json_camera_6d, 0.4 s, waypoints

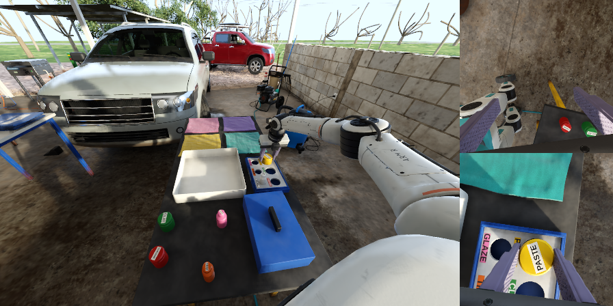R 201 28 832, -2 60 80, 100 -6 8, 55. L -401 202 127, 0 80 60, -48 -53 70, 128. Base. Head -29 37. Camera 576, 0 -80 -61
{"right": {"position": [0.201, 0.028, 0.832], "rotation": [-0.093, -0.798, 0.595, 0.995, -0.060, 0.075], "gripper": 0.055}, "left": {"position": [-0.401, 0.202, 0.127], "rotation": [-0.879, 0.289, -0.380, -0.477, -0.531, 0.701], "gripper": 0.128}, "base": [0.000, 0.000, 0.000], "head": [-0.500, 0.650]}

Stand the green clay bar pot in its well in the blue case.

{"right": {"position": [0.201, 0.026, 0.831], "rotation": [-0.093, -0.797, 0.596, 0.995, -0.060, 0.075], "gripper": 0.070}, "left": {"position": [-0.401, 0.202, 0.127], "rotation": [-0.880, 0.287, -0.378, -0.475, -0.532, 0.702], "gripper": 0.128}, "base": [-0.001, 0.000, 0.000], "head": [-0.499, 0.652]}
